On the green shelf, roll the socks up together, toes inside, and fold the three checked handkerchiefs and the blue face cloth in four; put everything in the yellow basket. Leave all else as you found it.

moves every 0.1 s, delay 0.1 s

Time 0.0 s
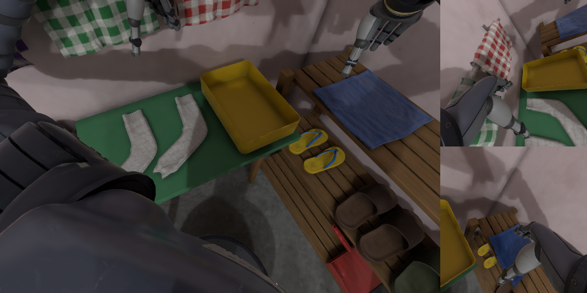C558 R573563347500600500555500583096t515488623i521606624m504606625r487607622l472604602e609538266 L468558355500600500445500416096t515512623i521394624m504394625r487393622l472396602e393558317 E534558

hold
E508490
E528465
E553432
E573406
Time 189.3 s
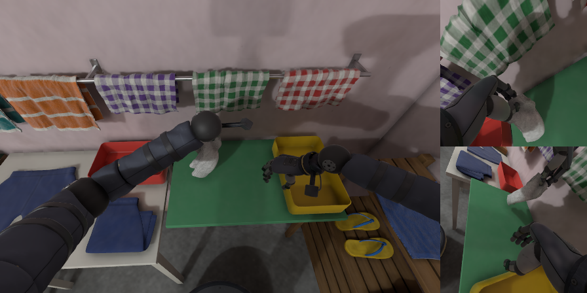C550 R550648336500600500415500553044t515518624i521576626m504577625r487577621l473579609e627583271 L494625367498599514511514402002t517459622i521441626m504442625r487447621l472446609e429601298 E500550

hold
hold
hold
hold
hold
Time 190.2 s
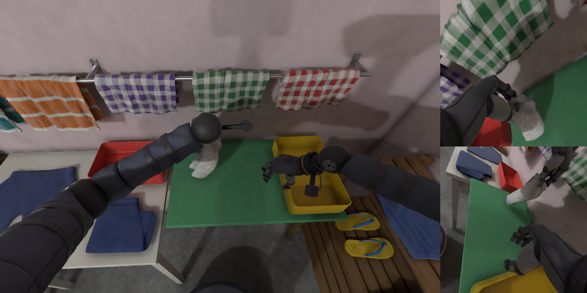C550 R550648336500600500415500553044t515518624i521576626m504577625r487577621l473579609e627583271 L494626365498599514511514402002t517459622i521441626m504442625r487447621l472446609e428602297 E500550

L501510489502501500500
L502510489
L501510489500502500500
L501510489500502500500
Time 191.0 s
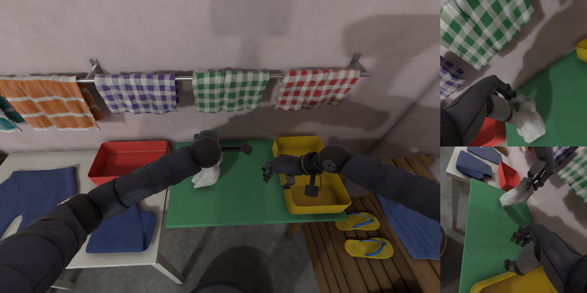C550 R550648336500600500415500553044t515518624i521576626m504577625r487577621l473579609e627583271 L495634356499599517506517402002t517459622i521441626m504442625r487447621l472446609e425607290 E500550

L501510490500502500500
L501511490500502500500
L501510490499502500500
L501510489
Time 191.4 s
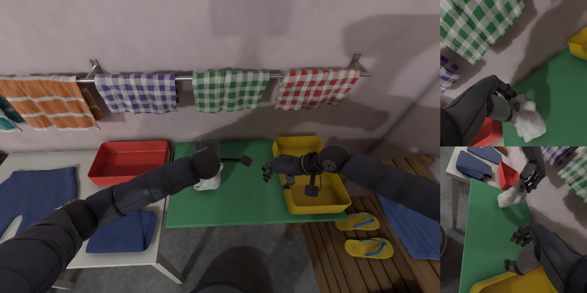C550 R550648336500600500415500553044t515518624i521576626m504577625r487577621l473579609e627583271 L496639351499599517503517402002t517459622i521441626m504442625r487448621l472446609e423609288 E500550

L500511490498501500500
L500511490497501500500
L501511490497502500500
L501510490498502500500
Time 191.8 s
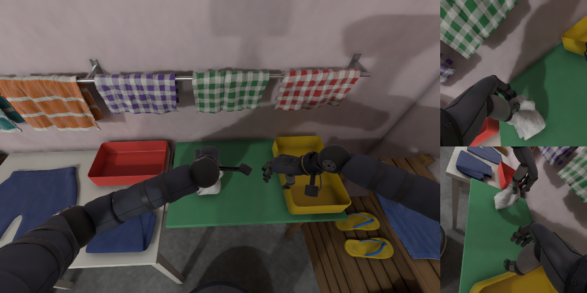C550 R550648336500600500415500553044t515518624i521576626m504577625r487577621l473579609e627583271 L496644347500599514501514401002t517459622i521441626m504442625r487448621l472446609e422611285 E500550

L500510490498501500500
L500511490497501500500
L500511491497501500500
L500510491498501500500e497501498
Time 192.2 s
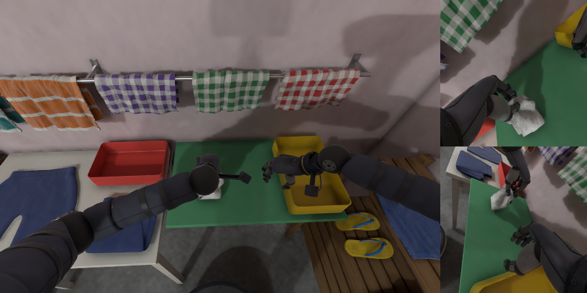C550 R550648336500600500415500553044t515518624i521576626m504577625r487577621l473579609e627583271 L497649342500599510499510401002t517459622i521441626m504442625r487448621l472446609e421613282 E500550

L500510490498501500500
L501511490497502500500
L501511490497502500500
L500510490498501500500
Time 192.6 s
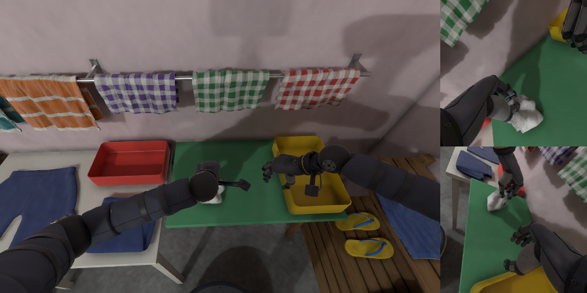C550 R550648336500600500415500553044t515518624i521576626m504577625r487577621l473579609e627583271 L497653338500600506497506400002t517459622i521441626m504442625r487448621l472446609e420613281 E500550

L500508492498501500500
L501506495
L500504497
L500501499
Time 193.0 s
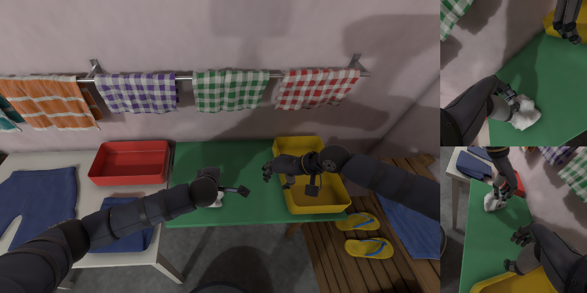C550 R550648336500600500415500553044t515518624i521576626m504577625r487577621l473579609e627583271 L497657334500600504496504400002t517459622i521441626m504442625r487448621l472446609e420615279 E500550

hold
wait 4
L500500499498498500500
L499501498496496500500
L498502498494494500500
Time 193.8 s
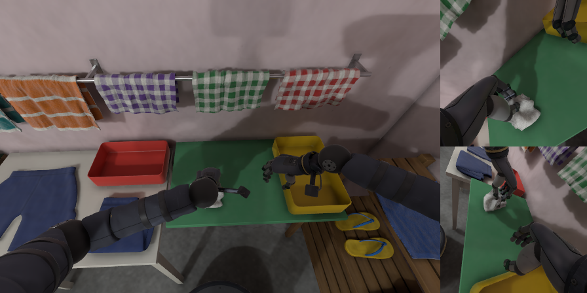C550 R550648336500600500415500553044t515518624i521576626m504577625r487577621l473579609e627583271 L497657334500600502497502400002t517459622i521441626m504442625r487448621l472446609e420615279 E500550

L498503498492492500500
L498503498491492500500
L498503497491492499500
L497503498491491499500
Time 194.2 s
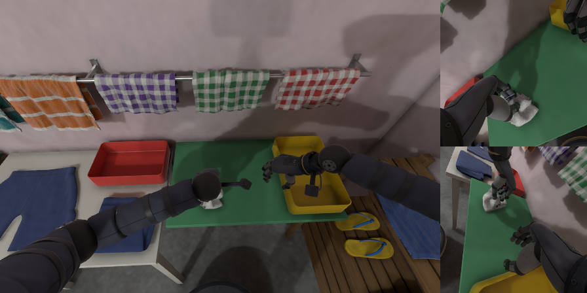C550 R550648336500600500415500553044t515518624i521576626m504577625r487577621l473579609e627583271 L496659333501600491508491401002t517459622i521441626m504442625r487448621l472446609e424616279 E500550

L496503499491491500500
L496502501491492499500
L496503504491493498500t500486495e503497505
L495503505490494497500
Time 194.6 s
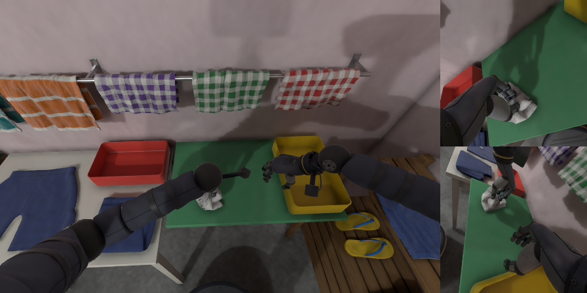C550 R550648336500600500415500553044t515518624i521576626m504577625r487577621l473579609e627583271 L495660332505597478520477405002t517459622i521441626m504442625r487448621l472446609e427616280 E500550

L494503506490494497500
L494503506490494497500i500512496m500506498
L495504506490494498500
L495504507491494498500t501485494r500501500l500501500
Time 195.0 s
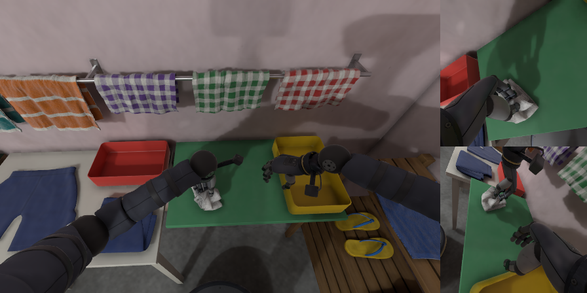C550 R550648336500600500415500553044t515518624i521576626m504577625r487577621l473579609e627583271 L493661333512592464528462412003t517459623i521441626m504442625r487448621l472446609e428615282 E500550

L495505507492494497500i499512496
L495506506492496497500
L494507506492497497500
L494507507493497497500i499512496m501506498
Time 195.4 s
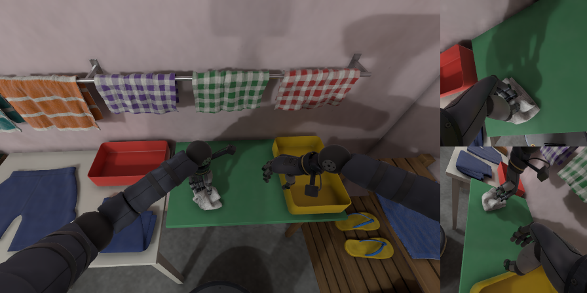C550 R550648336500600500415500553044t515518624i521576626m504577625r487577621l473579609e627583271 L491664336519586453533449420002t517460623i522442626m503443625r487448621l472446609e430615284 E500550

L495507507493497497500
L497505506495497498500t501484494
L498504504497498498500i499513495r500501500l500501500
L498502501498499499500
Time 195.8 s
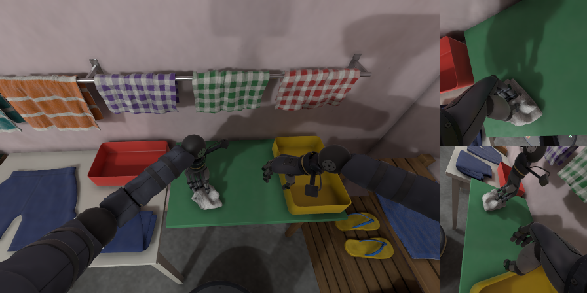C550 R550648336500600500415500553044t515518624i521576626m504577625r487577621l473579609e627583271 L489666339525580445534440428002t517460623i522442626m504443626r487448621l472447609e432614286 E500550

Lt501483493m500506497
L500500500
hold
hold
L500500500502500501500t500485494i499511496
